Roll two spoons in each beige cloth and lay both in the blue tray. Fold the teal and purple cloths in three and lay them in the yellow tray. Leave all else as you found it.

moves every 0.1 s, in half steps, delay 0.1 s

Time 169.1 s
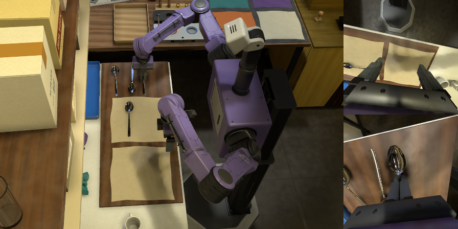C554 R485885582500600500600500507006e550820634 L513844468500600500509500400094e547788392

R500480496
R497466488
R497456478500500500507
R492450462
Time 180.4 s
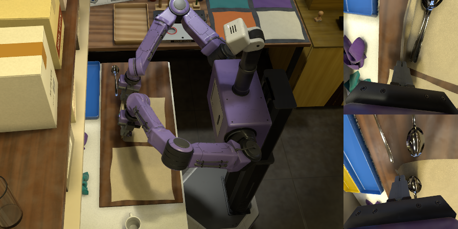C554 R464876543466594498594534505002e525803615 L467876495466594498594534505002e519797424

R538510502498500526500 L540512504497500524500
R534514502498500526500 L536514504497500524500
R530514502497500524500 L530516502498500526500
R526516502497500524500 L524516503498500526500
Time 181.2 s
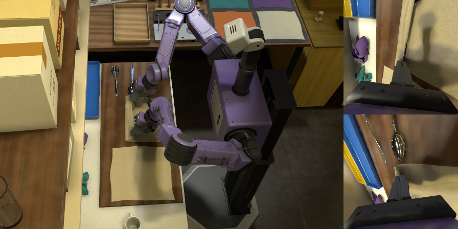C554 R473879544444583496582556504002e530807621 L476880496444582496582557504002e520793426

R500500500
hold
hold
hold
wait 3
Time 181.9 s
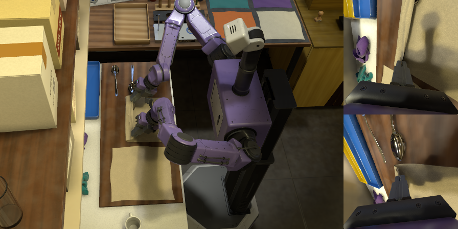C554 R473879544443582496582557504002e530807621 L477880496443582496582557504002e520793427

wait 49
R500500500500500500518 L500500500500500500518
hold
hold
hold
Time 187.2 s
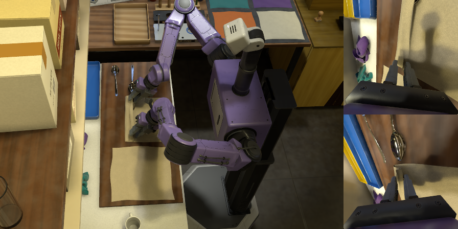C554 R473879544443582496582557504020e530807621 L477880496443582496582557504020e520793427

hold
hold
hold
R502498500 L502498500500500498500
R508494500500500492500 L506496500500502492500
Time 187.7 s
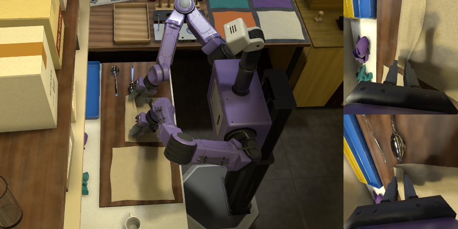C554 R473879544443582496582557504020e530807621 L477880496443582496582557504020e520793427

R516490499501500484500 L514490501501500484500
R526484500501500476500 L526484502503500478500
R538480502502500472500 L538480502502500474500
R552478503502500472500 L550478501502500472500
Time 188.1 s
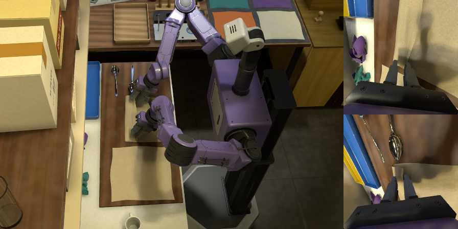C554 R476877544451587497587549504020e531805621 L480878496451587497587549505020e521792424

R564480504502500472503 L562480502502500470503
R574484503502500472500 L572484504502500470500
R580490505502500472500e519498511 L578490503502500470500
R586498505502500470500 L582496505502500472500
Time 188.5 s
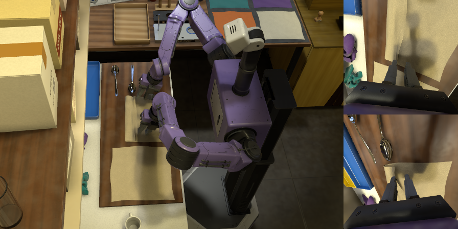C554 R487875545465594498593535504023e534803622 L490875497465594498593535505023e522792421

R586506505502500470500 L582504503502500472500
R578514503502500472500 L580512503502500472500
R558514502503500478500 L572520502500500472500
R532510502501500486500 L552518501501500478500
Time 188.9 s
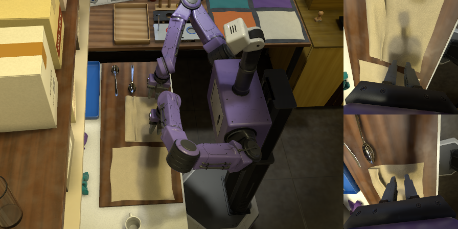C554 R499876545479598499598521505023e536803624 L502876497479598499598521505023e522793420

R514506501
hold
hold
hold
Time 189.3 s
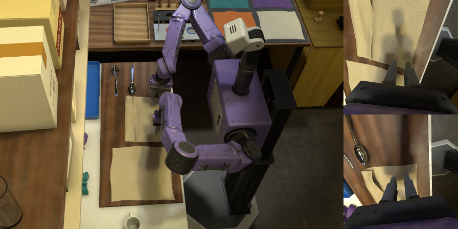C554 R501877545482598499598518505023e536803624 L506878497485599499599515505023e521795419

hold
R508506500501500490500 L506506502500500492500
R516514501501500480500 L510512501501500484500
R526522500502500472500 L516518501501500478500
R530528502502498470500 L518522501503500476500
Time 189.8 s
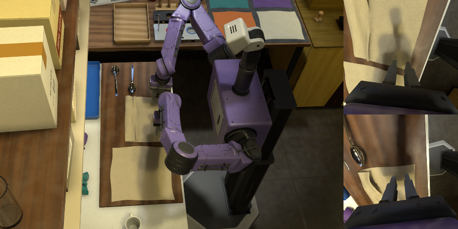C554 R503878546489599499599511505023e535803623 L507879498491600499599509505023e520797419

R530528500503498476500 L518522501501500482500
R526524500 L516520501501500488500
R518516501
hold
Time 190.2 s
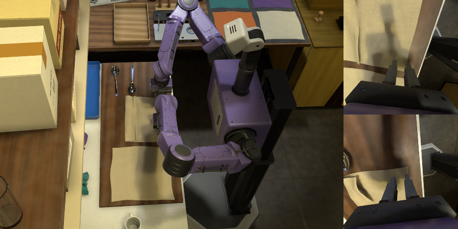C554 R507882546500600500600500506023e533803622 L509882498499600500600501505023e519800419

hold
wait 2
R502504500 L500504498
R502508500 L500508500
R502512500 L500514500
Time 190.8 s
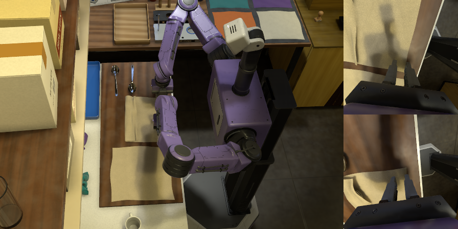C554 R507883546500600500600500506023e533804622 L510883498499600500600501505023e519800419

R502516500 L500516500
R502516500 L500516500
R502514500500500500497 L500514500500500500497
R500510500 L498510500
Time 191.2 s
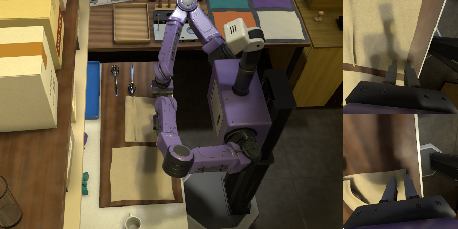C554 R508885546500600500600500506023e532804622 L510885498500600500600500505021e518801419

R498506500500500500497 L496506498500500500496
R496506500 L494506498
R492506500500500498496 L492506498500500500496
R490506501e496510502 L490506499
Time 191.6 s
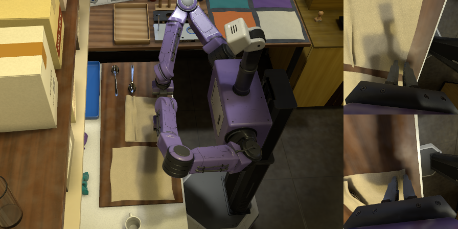C554 R508885546500600500600500506013e532804621 L510885498500600500600500505012e518801419

R490506501500500500496 L490506499500500500497
R490506501 L490506499
R490506501500502500497 L490506499500500500497
R490506501 L490506499
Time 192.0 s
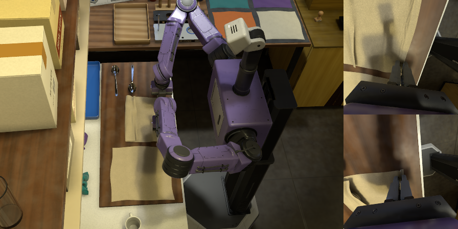C554 R507885546500600500600500506002e531805621 L509885498500600500600500505003e518801419

R490506501500500500505 L490506499500500500504
R492506500500500500497 L492506498500500500497
R494506500500500500497
hold
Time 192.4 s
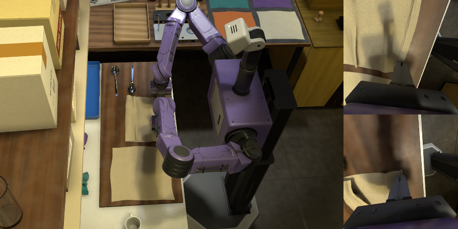C554 R506885546500600500600500506002e531805621 L508885498500600500600500505003e518802419

L496506500500500500505
L496506498500500500505
R496506500500500500505
hold
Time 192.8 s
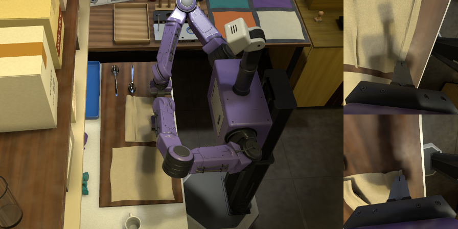C554 R506885546500600500600500505002e531805621 L508885498500600500600500505001e518802419

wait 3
R494494500500500498500 L494494498
R490484501 L490484499500500498500
R484470501500500496500 L484470499500500496500
R482458499 L480458499
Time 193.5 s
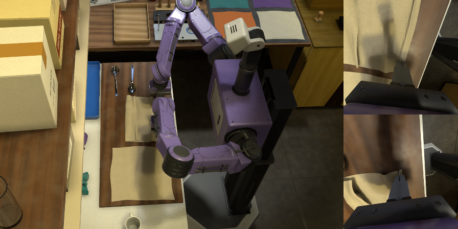C554 R505884546501600500600499505002e531804621 L507884498500600500600500505001e518801419

R476450497502500496500 L476450499500500496500
R468448498502500496500 L468448498500500496500
R456446497502500494500 L458448497500500494500
R446450497 L446450497
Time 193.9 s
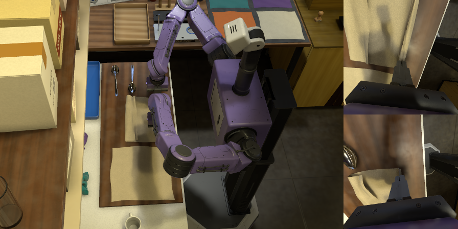C554 R501877545503600500600497505002e531800619 L503877497502600500600498505001e519798419

R436454496500500496500 L436454496500500496500
R428460496500500496500e476486473 L428460496500500496500
R420468495500500496500e468490468 L420468495500500496500
R414478495500500496500e464494464 L414478495500500496500
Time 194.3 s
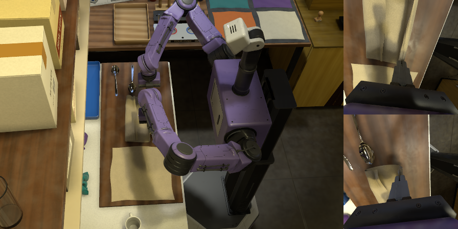C554 R491870545506600500600494505002e528798615 L493870497505600500600495505001e519797421

R409490494500500496500e459496458 L410490496500500496500
R408502496500500496500e457502457 L408500496500500496500
R410512496e455508455 L410512496500500496500
R414520495500500498500e455512455 L414520495
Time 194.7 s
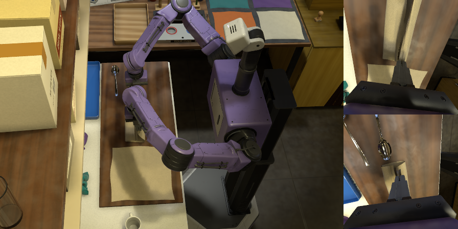C554 R477868544509600501599491505002e521797609 L479868496508600500600492505001e517799426

R420530495500500498500e455518457 L420528495500500498500
R426536495500500496500e457522457 L426534497502500498500
R434542496e459528460 L434540496502500496500
R442544498500500496500 L442542498
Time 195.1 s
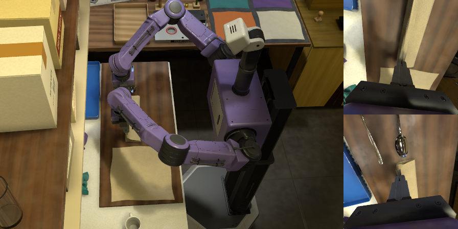C554 R465873543511599501599489505002e514800602 L467872496510599501599490505001e514804433

R452544497 L450542497500500496500
R460542496502500498500 L458542497
R468538498502500498500 L468538498500500496500
R474532500502500496500 L474532498
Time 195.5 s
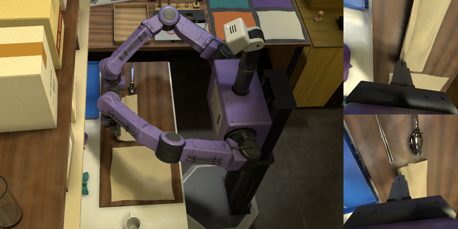C554 R457879543513599501599487506002e510804596 L459879495512599501599488505001e512810438

R484524499 L484522499
hold
L498506500
hold
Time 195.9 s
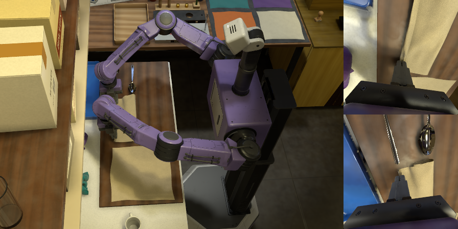C554 R454883543514599501599485505002e508806594 L456882495514599501599486505001e511812440

hold
R498502500 L498502500
R494504498 L494504498
R492506498 L492506498
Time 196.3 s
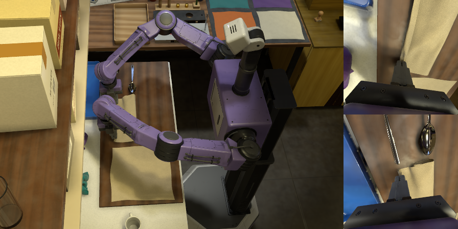C554 R454883543514599501599486505002e508806594 L456883495513599501599487505001e511812441

R492506498500500500510 L492508498500500500510
R490506499500500500509 L490506499
R488504499500500500515 L488504499500500500511
R484502499 L486500499
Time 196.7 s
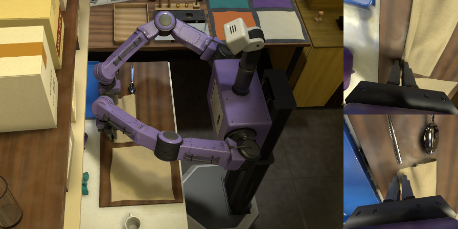C554 R453884542514599501599485505011e507807593 L455884495513599501599487505022e511813442

R484500499 L484500499
R488498499
hold
hold
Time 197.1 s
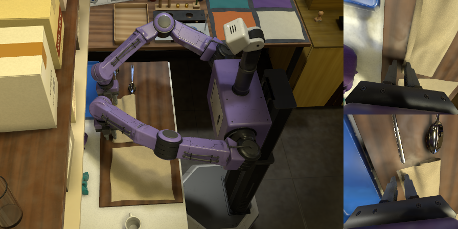C554 R451884542515599501599485505022e506807591 L453884495514599501599486505022e511814444

hold
R500500500
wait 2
R500496500 L500488500
R500490500 L500476496
R502480498498500504500 L501460490
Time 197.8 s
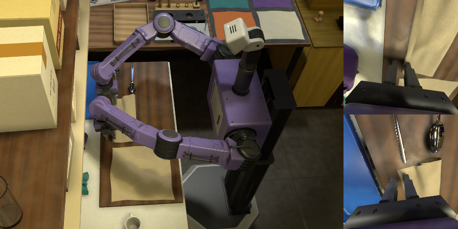C554 R450884542515599501599485505022e506807591 L452883495513599501599487505022e511814444

R504472494498500508500 L507450480500500502500
R511466485499500510500e513484517 L512442465500500504500
R519462479499498510511 L519436451500500508500
R528464468499498510500 L526434432498500508500
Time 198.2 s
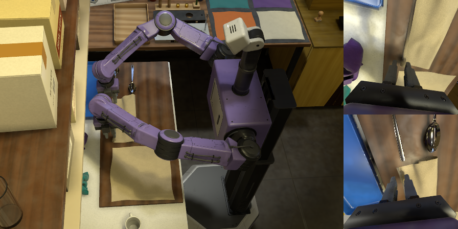C554 R451879541510599501599490506024e508805593 L453875490511599501599489505022e512808438

R534466464501498510520 L531434418498500508500
R541472457501498510500 L536436404498500506500
R547476453499500510511 L541440391500500506500
R551484451499500510500 L545444379500500506500
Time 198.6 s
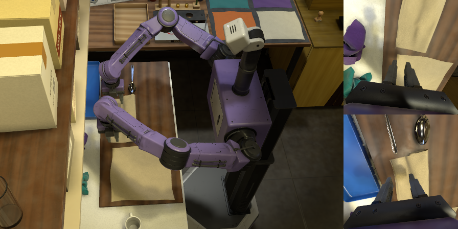C554 R457874535504600501600495507055e510800594 L458865477507600500600493505022e518799422

R553490449498500508512 L548450371498500506500
R553498451 L548454365498500506500
R551506453500498504511e499490490 L547460361498500506500
R545512457 L547464359498500506500
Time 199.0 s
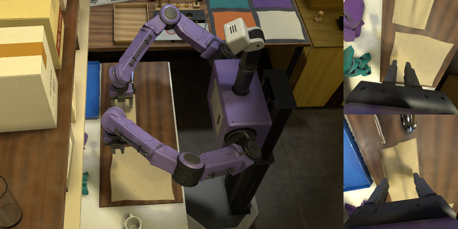C554 R465873527501600500600499507078e511797593 L465857457502600500600498505022e529794404

R540518463 L545470359498500506500
R532524470 L543474361
R525526478 L542480365
R515526487 L540484371
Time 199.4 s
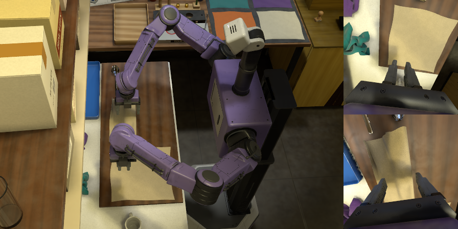C554 R471877522500600500600500507078e510797592 L472852436499600500600501505022e543794390

R510520493 L536488378
R504514498 L531492388
L528494396
L522496408
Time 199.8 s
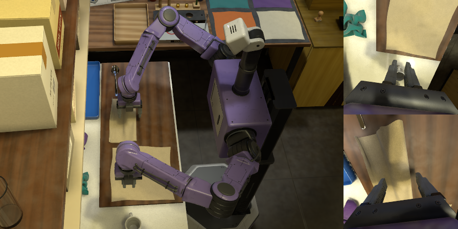C554 R472879521500600500600500507078e510798591 L477851418499600500600501505022e554797382

L519498421
L516500435
L511500451
L508500469
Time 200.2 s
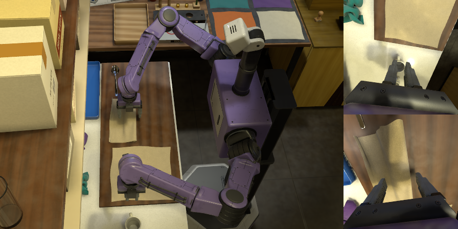C554 R472879521500600500600500507078e510798591 L480851407500600500600500505022e559799378

hold
L502500494
hold
hold
hold
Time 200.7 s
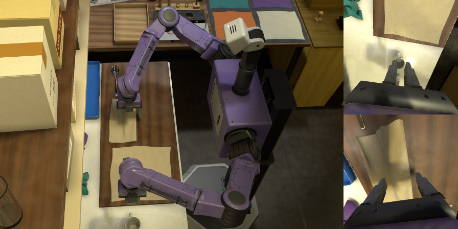C554 R472879521500600500600500507078e510798591 L480851405500600500600500505022e560800378

R502506500500500500497
R502512500
R502522500
R502528500500500500497
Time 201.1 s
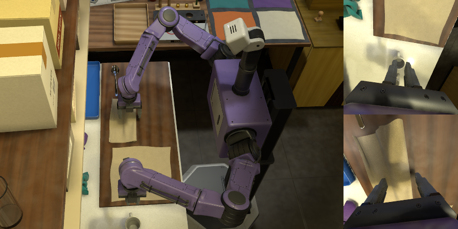C554 R472881521500600500600500507075e510798591 L480851405500600500600500505022e560799378

R502528500
R500524500
hold
hold
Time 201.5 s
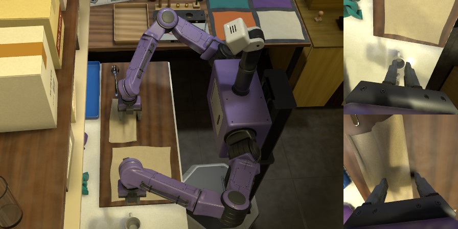C554 R472885521500600500600500507072e509800590 L480851405500600500600500505022e560799378

hold
R500502500500500500497
hold
R500500500500500500497
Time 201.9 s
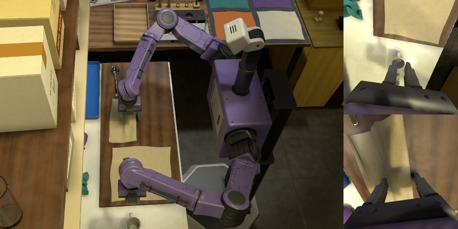C554 R472885521500600500600500507069e509800590 L480851405500600500600500505022e560799378

R500500500500500500497
R500498500500500500497
R500500500500500500497
R500500500500500500497
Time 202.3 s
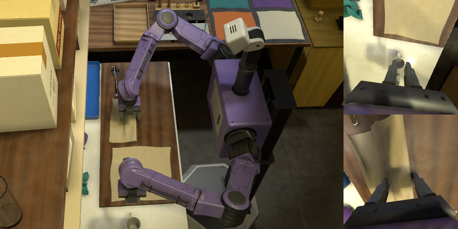C554 R472885521500600500600500507063e509800590 L480851405500600500600500505022e560799378

R502500500500500500497
R502500500500500500497
R502500500500500500497
R500500500500500500497
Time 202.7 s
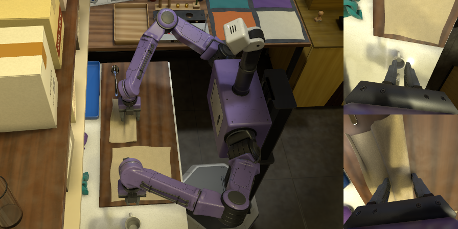C554 R472885521500600500600500507057e509800590 L480851405500600500600500505022e560799378

R500500500500500500497
R500500500500500500497
R500500500500500500497e500506506
R500500502500500500497
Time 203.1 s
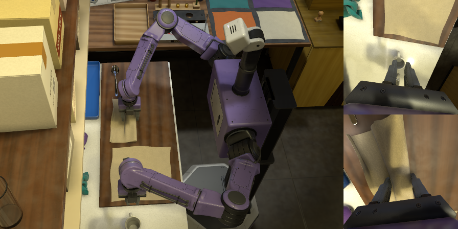C554 R472885521500600500600500507051e508800590 L480851405500600500600500505022e560800378

R500500502500500500497
hold
R500498500
hold
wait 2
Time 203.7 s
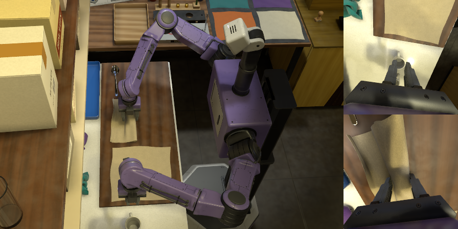C554 R472885521500600500600500507048e508801591 L480851405500600500600500505022e560800378

R500500500
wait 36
R500500500500500500497
hold
R500500500500500500497
hold
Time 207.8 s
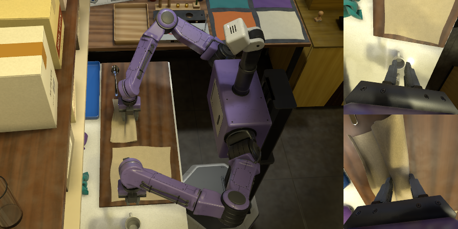C554 R472885521500600500600500507042e508801590 L480851405500600500600500505022e560800378

R500500500500500500497
hold
R500500500500500500497
hold
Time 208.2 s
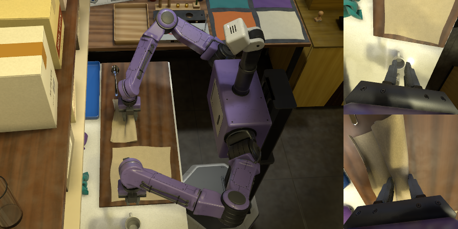C554 R472885521500600500600500507036e508801590 L480851405500600500600500505022e560800378

hold
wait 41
R500500500500500500497
hold
R500500500500500500497
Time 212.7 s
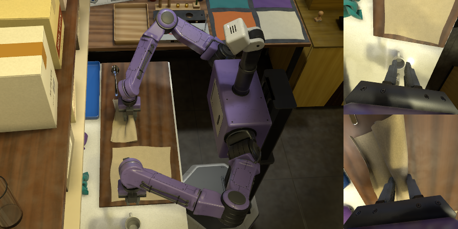C554 R472885521500600500600500507033e508801590 L480851405500600500600500505022e560800378

hold
R502500500500500500497
hold
R500500502500500500497
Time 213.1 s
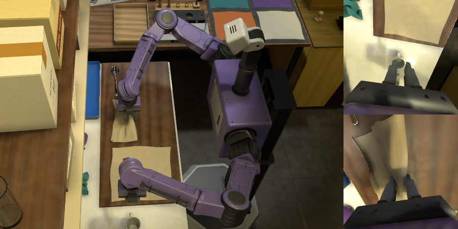C554 R472885521500600500600500507027e508801590 L480851405500600500600500505022e560800378

R500500502
hold
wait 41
R500500500500500500497
hold
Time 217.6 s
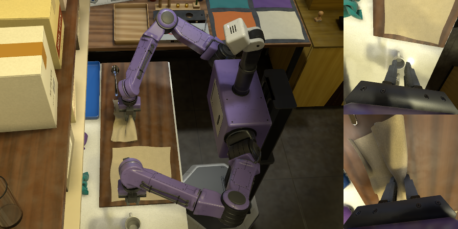C554 R472885521500600500600500507024e508801591 L480851405500600500600500505022e560800378

R500500500500500500497
hold
R500500500500500500497
hold
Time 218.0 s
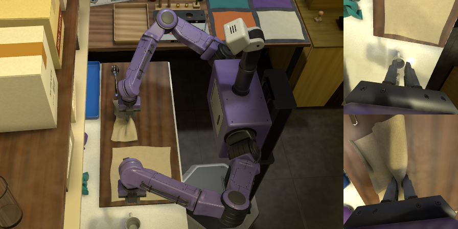C554 R472885521500600500600500507016e508801590 L480851405500600500600500505022e560800378

R500498500500500500497
hold
R500500500500500500497
R500500500
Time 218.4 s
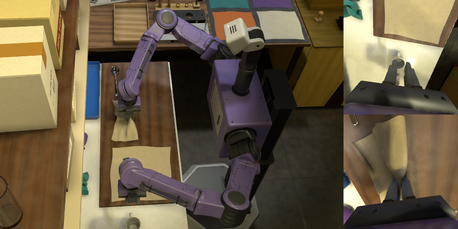C554 R472885521500600500600500507010e508801590 L480851405500600500600500505022e560800378

R500500500500500500497
hold
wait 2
R500492500
R500484500
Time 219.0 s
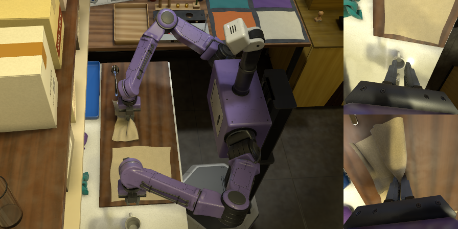C554 R472885521500600500600500507010e508800590 L480851405500600500600500505022e560800378

R498472502
R496462506498500504500
R491452511498500508500
R487444519499500516500
